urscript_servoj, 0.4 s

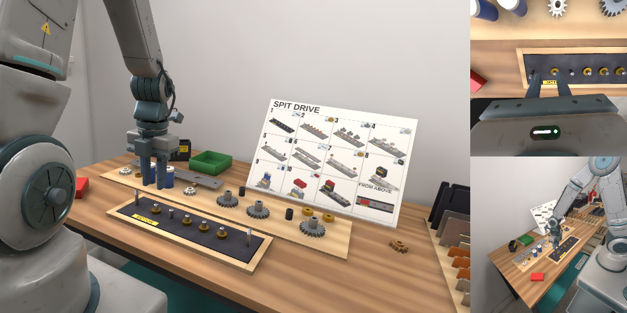R joints -19 17 -2 132 1 31 12, 405 103 933, 1 0 -100, 8 -100 0, 30. Torso joints 532. Base. Camera -69 -311 1220, 87 38 -32, 43 -90 9
servoj([-0.3318, 0.2903, -0.0416, 2.3058, 0.0107, 0.5358, 0.2065])
rq_move(186)
set_torso([0.532])
set_base([0.000, 0.000, 0.0000])

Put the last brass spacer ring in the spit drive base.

servoj([-0.3652, 0.3864, 0.0445, 2.0746, -0.0350, 0.6745, 0.0598])
